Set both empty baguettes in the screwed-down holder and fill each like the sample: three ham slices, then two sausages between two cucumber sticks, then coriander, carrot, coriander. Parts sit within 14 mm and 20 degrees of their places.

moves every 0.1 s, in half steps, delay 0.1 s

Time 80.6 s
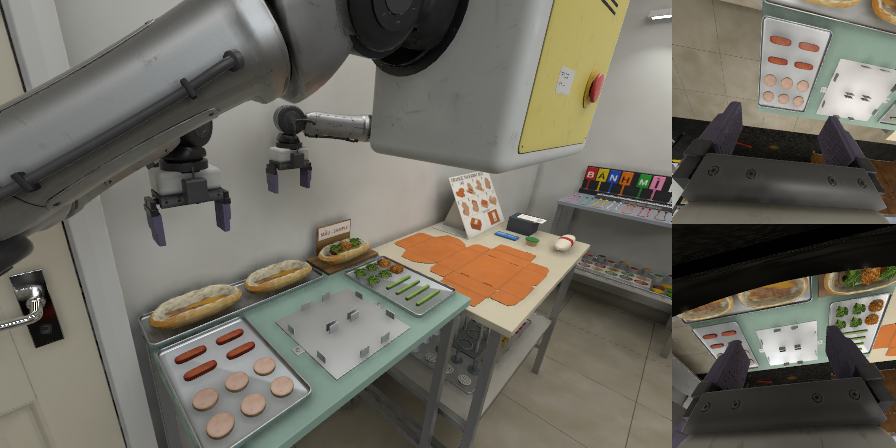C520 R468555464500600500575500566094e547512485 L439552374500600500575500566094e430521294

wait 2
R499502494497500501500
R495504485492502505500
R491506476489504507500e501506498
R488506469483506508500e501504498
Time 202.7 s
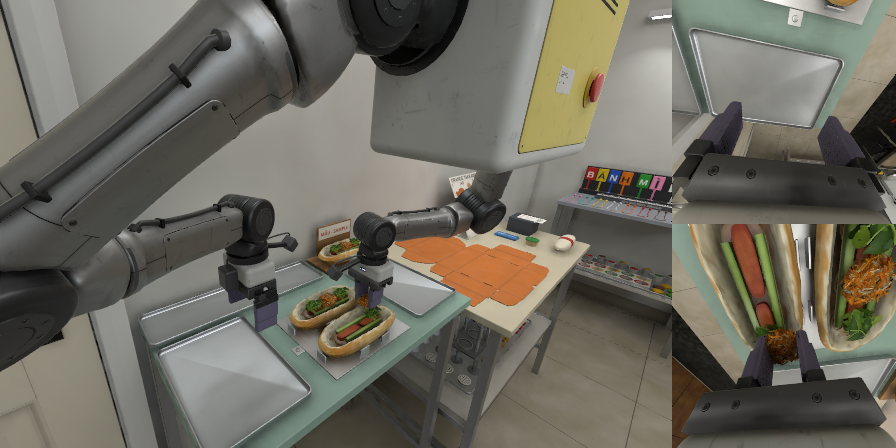C520 R521609409500600500433500574030e595559448 L463589371500600500567500425094e436530295

R476502448
R486500473
hold
hold
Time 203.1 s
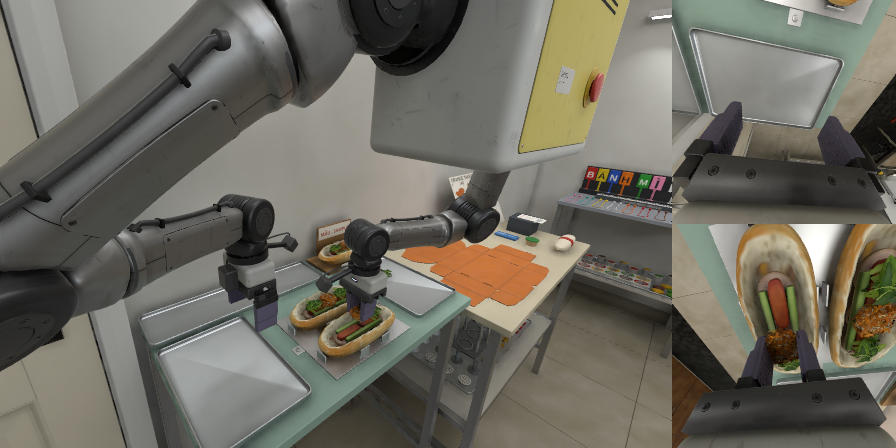C520 R517609400500600500433500574030e588562440 L463589371500600500567500425094e436530295

hold
R500514500500502500500
R500528500
R500530500
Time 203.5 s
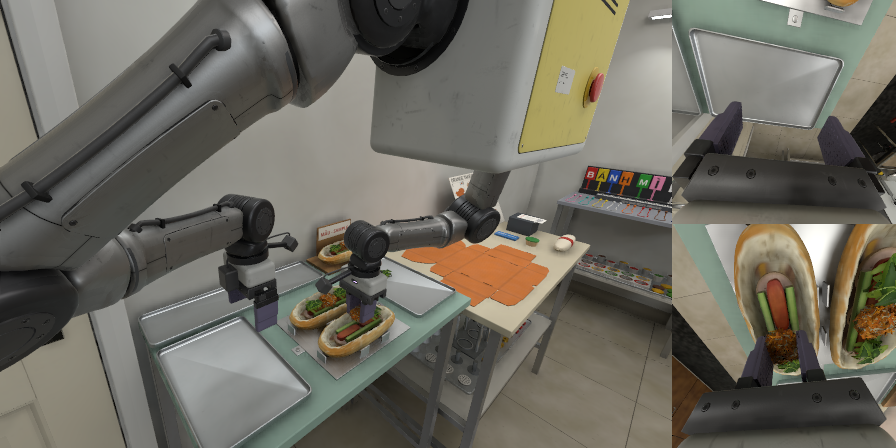C520 R517611400500600500434500575030e588562440 L463589371500600500567500425094e436530295

R500524500
R499516502
R500510500500500500506
hold
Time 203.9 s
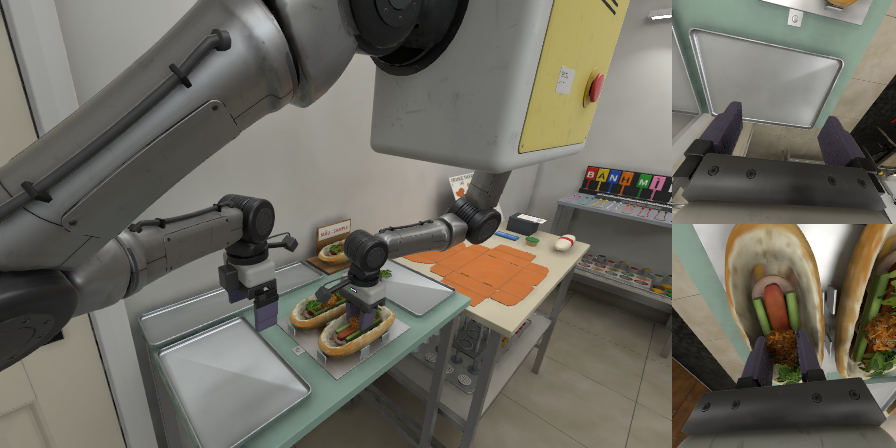C520 R517616400500600500434500575030e589563439 L463589371500600500567500425094e436530295

hold
hold
hold
hold
R499496502
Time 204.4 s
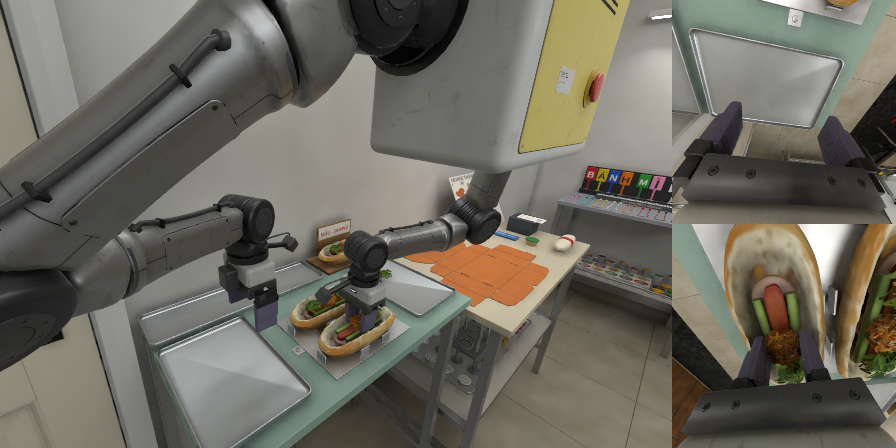C520 R517616400500600500434500575036e589563439 L463589371500600500567500425094e436530295

R501476503
R504456512500500500503e501494522
R516460543
R529476579
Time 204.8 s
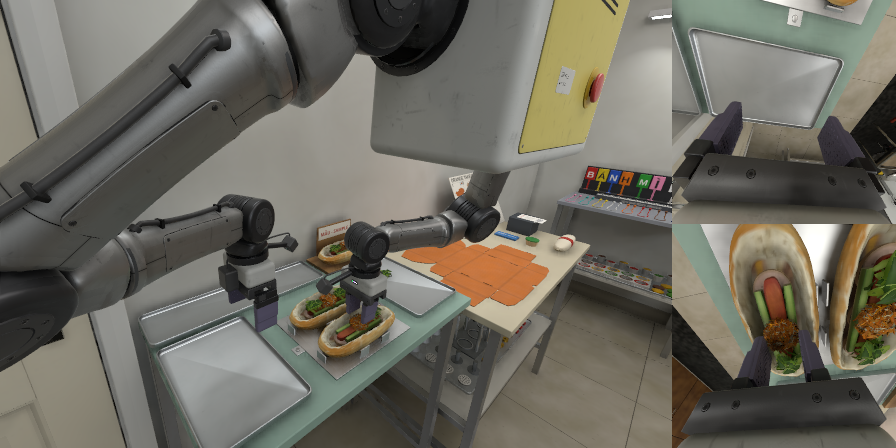C520 R518609404500600500434500575039e590561443 L463589371500600500567500425094e436530295

R539490601
R541498605
R539500604
R538500606
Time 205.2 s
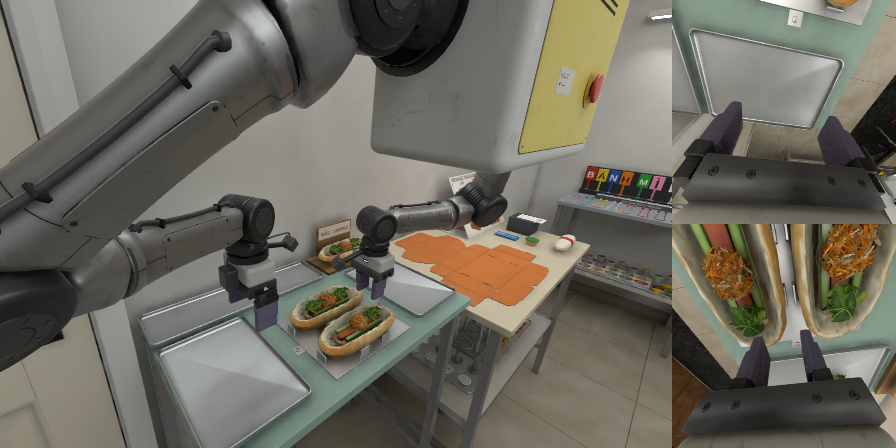C520 R525608423500600500434500575039e599556453 L463589371500600500567500425094e436530295

R538500606
R539500604
R537502603
R537504603
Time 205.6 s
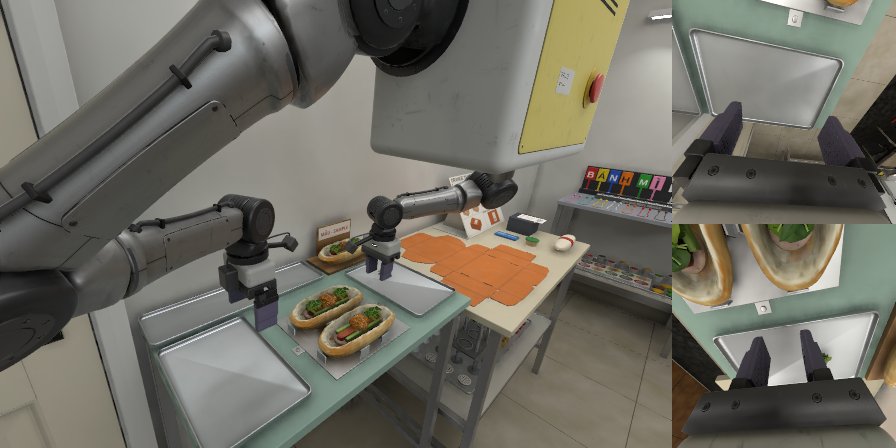C520 R533608445500600500434500575039e610547465 L463589371500600500567500425094e436530295

R536508598
R533512588
R526514572
R521512553
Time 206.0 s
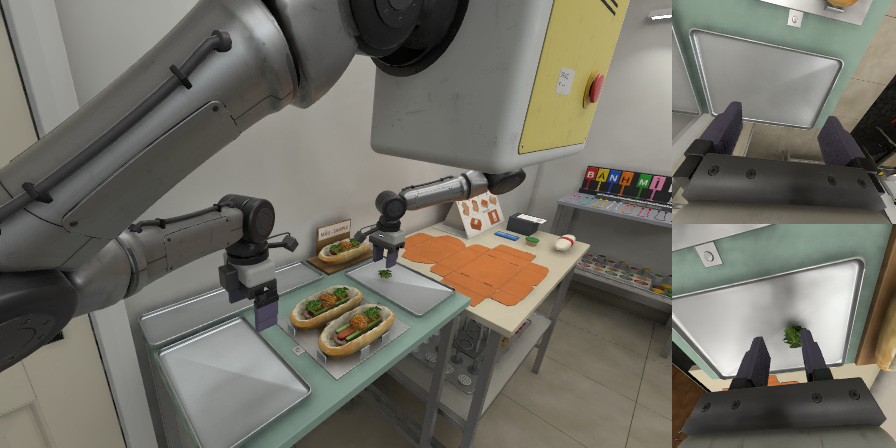C520 R540610465500600500434500575039e617538472 L463589371500600500567500425094e436530295

R513506529
R504502509
hold
hold
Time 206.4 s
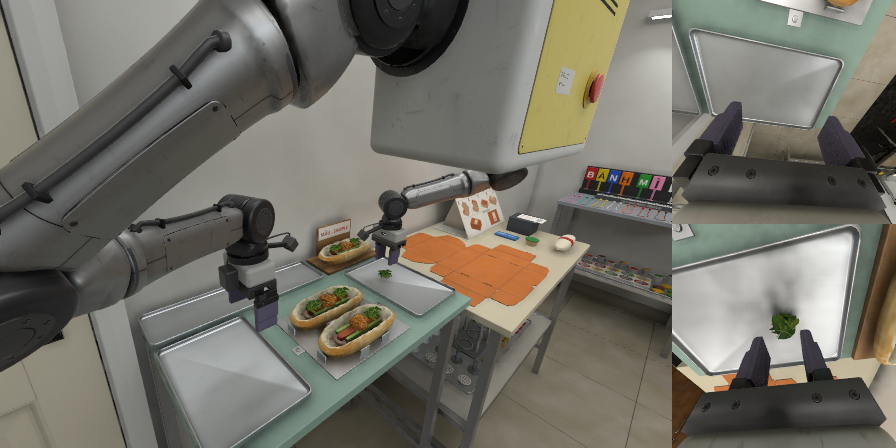C520 R542611471500600500434500575039e619536474 L463589371500600500567500425094e436530295

R502528501500498500500
R503554499
R504560498
R501548498
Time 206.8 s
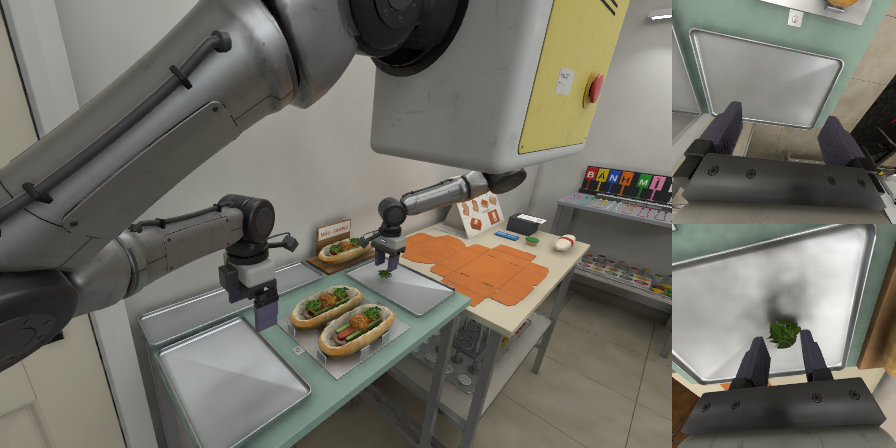C520 R543620471500600500433500574039e617539471 L463589371500600500567500425094e436530295

R502532501
R500518500
hold
hold
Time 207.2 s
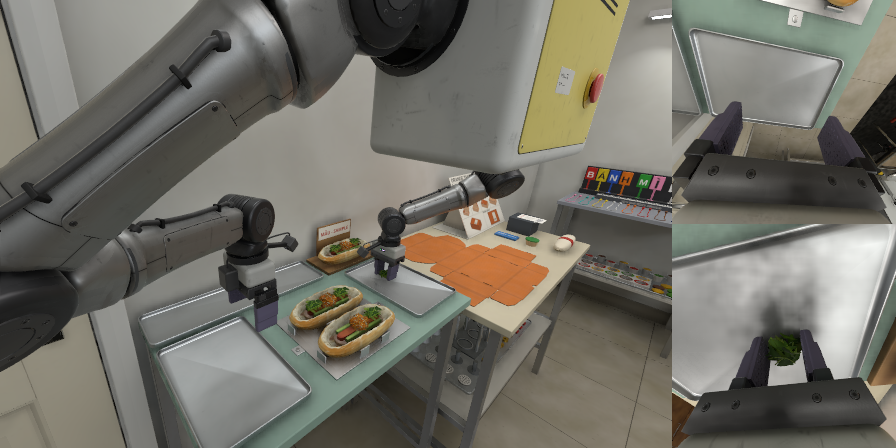C520 R543625471500600500433500574039e616540470 L463589371500600500567500425094e436530295

R500500500500500500497
hold
R500500500
R500500500500500500497
R499500502500500500497
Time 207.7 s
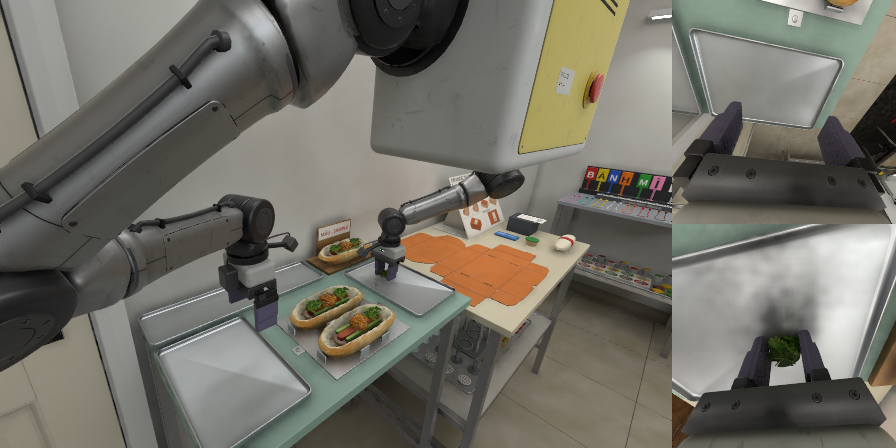C520 R543625471500600500433500574034e616541470 L463589371500600500567500425094e436530295

R500500500500500500497
R500498500500500500497
R500498500500500500497
hold
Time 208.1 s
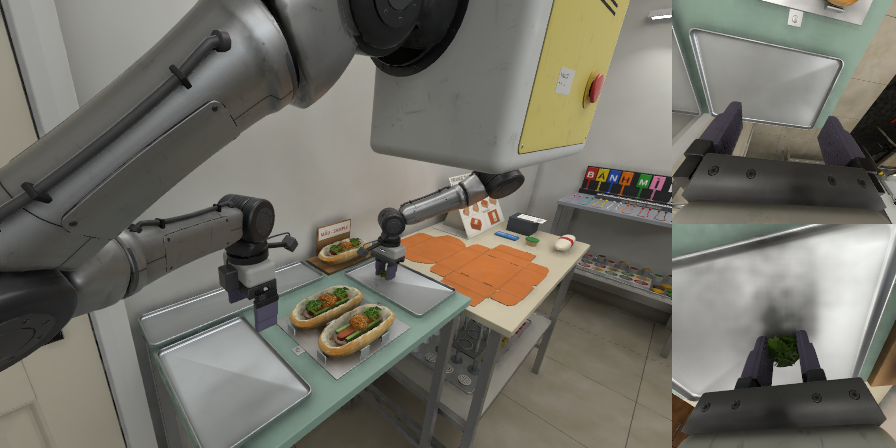C520 R543625471500600500433500574031e616541470 L463589371500600500567500425094e436530295

R500500500500500500497
R500500500500500500497
R500500500500500500497
R500496500500500500497
R500476500500500500497
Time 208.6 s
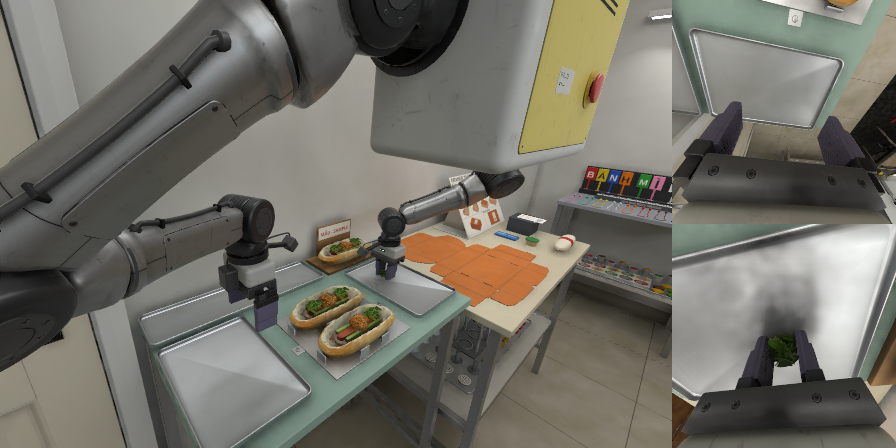C520 R543624471500600500433500574030e616540470 L463589371500600500567500425094e436530295

R499452497500500500497
R491432480
R480428457500500500497
R469448432
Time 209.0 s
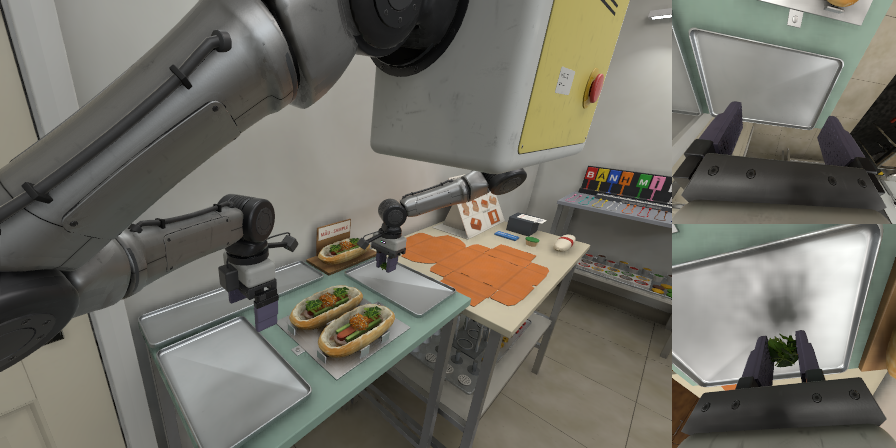C520 R542613468500600500433500574029e618537472 L463589371500600500567500425094e436530295

R463476416
R459494407
R457500405
R456502407
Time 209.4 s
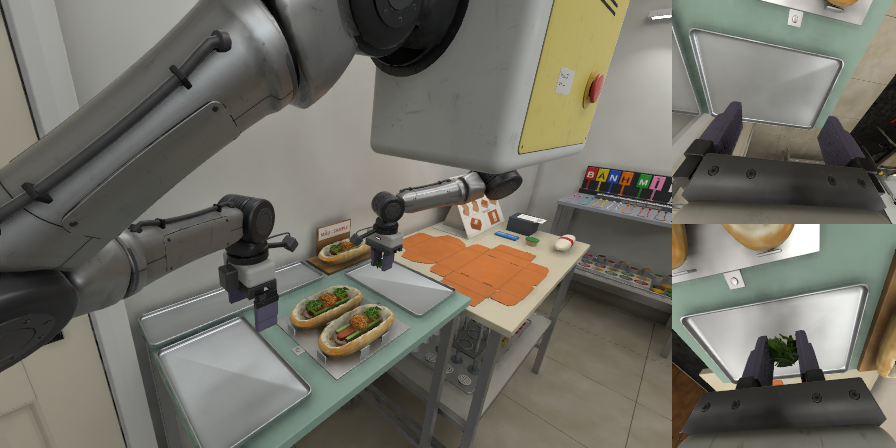C520 R534608450500600500433500574029e611545467 L463589371500600500567500425094e436530295

R457502405
R459502407
R459502407
R458502408
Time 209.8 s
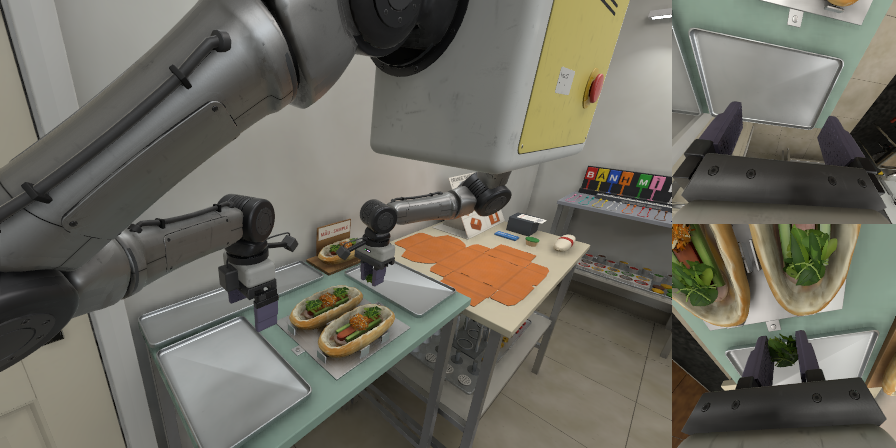C520 R525608430500600500433500574029e600554457 L463589371500600500567500425094e436530295

R458500408
R458500408
R460502409
R460502412
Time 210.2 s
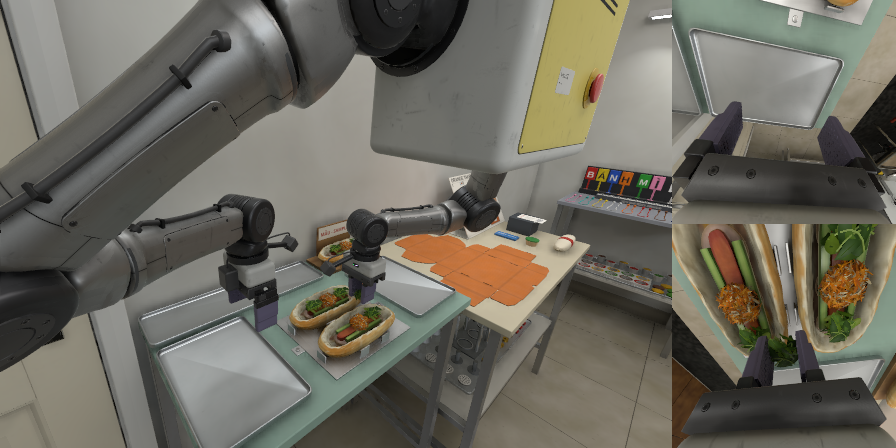C520 R517609413500600500433500574029e591559448 L463589371500600500567500425094e436530295

R463502419
R469500432
R478500449
R488500474
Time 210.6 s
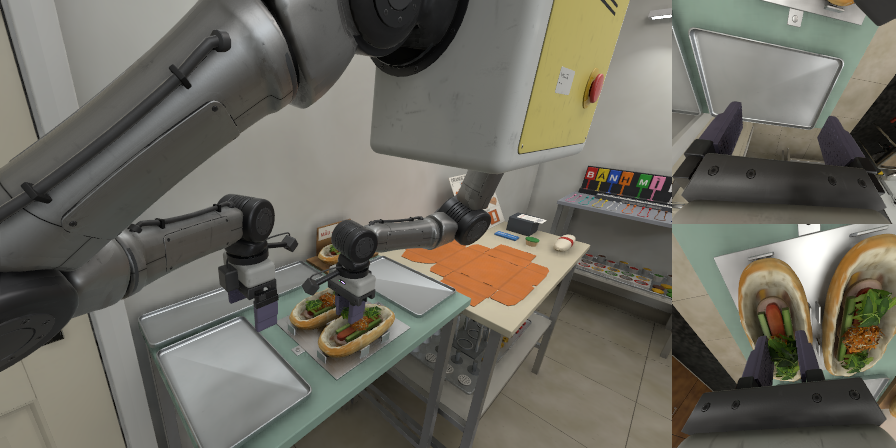C520 R509609394500600500433500574029e579564434 L463589371500600500567500425094e436530295

hold
hold
R500500500
R500502500
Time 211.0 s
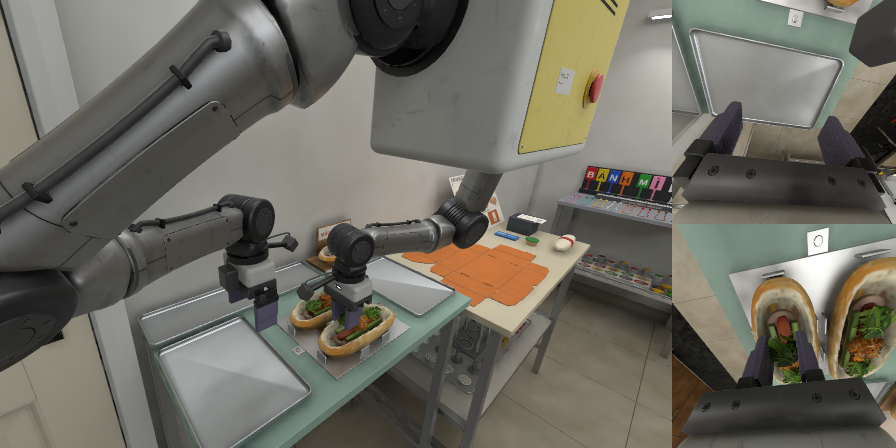C520 R508609393500600500433500574029e579564434 L463589371500600500567500425094e436530295

R500514500
R500526500500502500500
R500528500
R500524500
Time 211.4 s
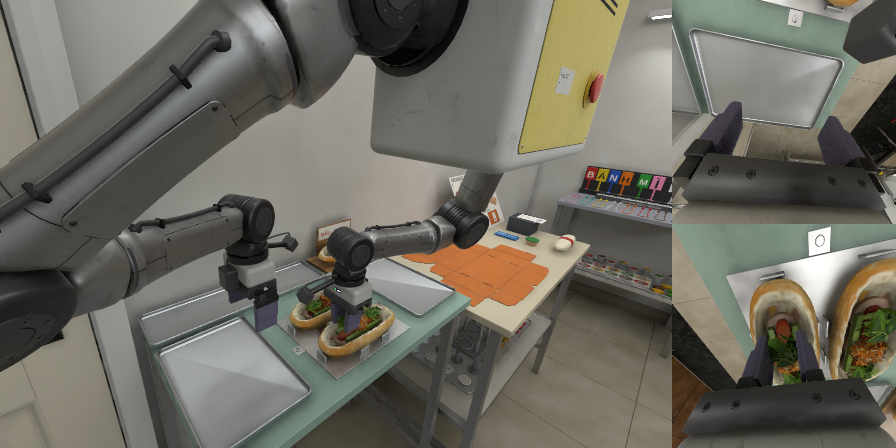C520 R508612392500600500433500575029e579564433 L463589371500600500567500425094e436530295

R500516500
R500510500500500500507
hold
hold
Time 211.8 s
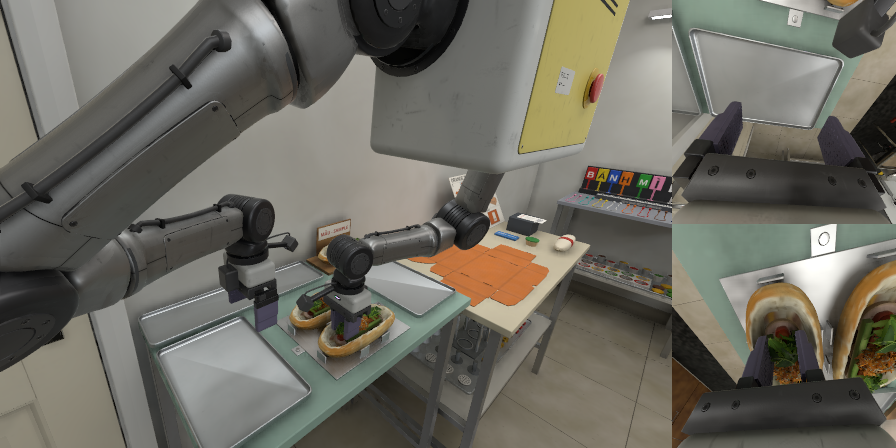C520 R508616392500600500434500575029e579564433 L463589371500600500567500425094e436530295

hold
R500496500
R502474501
R506454509500500500540
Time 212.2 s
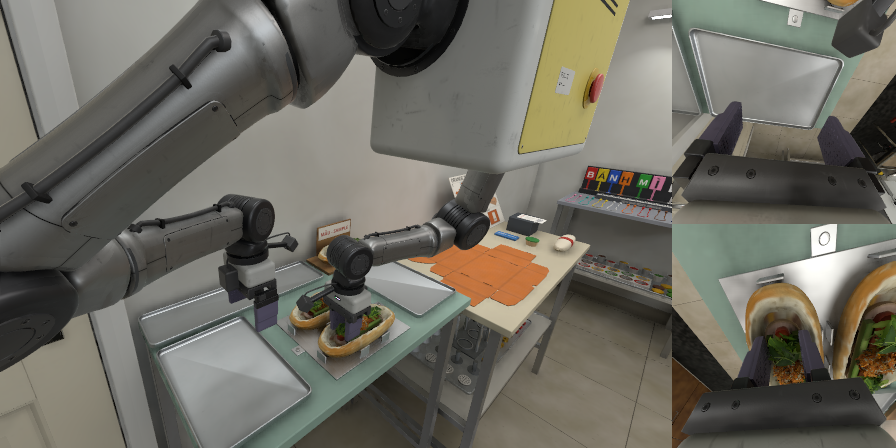C520 R508616392500600500434500575036e579564433 L463589371500600500567500425094e436530295

R526450535500500500540
R547456562500500500540
R561464580500500500540e562478571
R566470588
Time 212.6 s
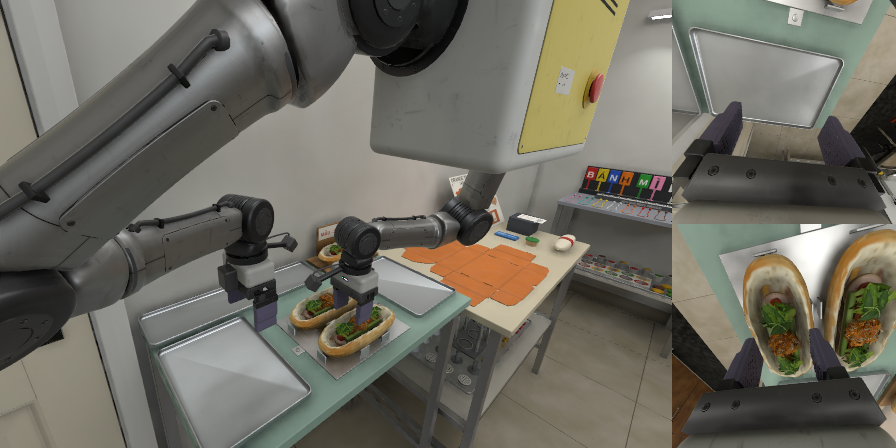C520 R513606399500600500434500575063e585563439 L463589371500600500567500425094e436530295

R566472588
R567472586
R567472586
R566474588
